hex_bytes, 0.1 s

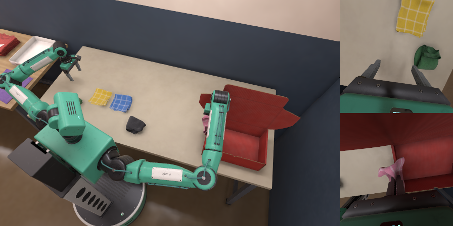R 241 998 593, -1 100 0, 96 1 -29, 4. L -632 1059 992, 8 100 -3, -29 -1 -96, 90. Base. Camera 2019, 1 84 54, 100 -1 0

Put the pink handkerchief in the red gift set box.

8038F8818800800800FFF8008008008008008002ED800800800
